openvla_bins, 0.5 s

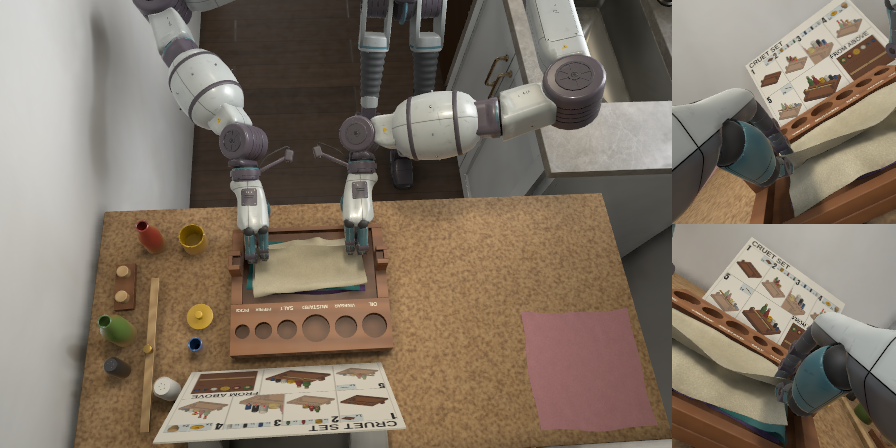R -173 64 1220, 1 79 61, 6 61 -79, 0, tips 21 51 150, 29 68 153, 6 68 152. L 41 49 1230, 0 79 61, -6 -61 79, 0, tips 21 -51 153, 30 -67 155, 6 -64 154. Base. Camera 1214, 3 -41 -91

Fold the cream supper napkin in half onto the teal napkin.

127 124 134 120 128 126 1 128 128 128 128 128 128 128 128 128 127 117 136 119 129 127 0 128 128 128 128 128 128 128 128 128 128 128 128
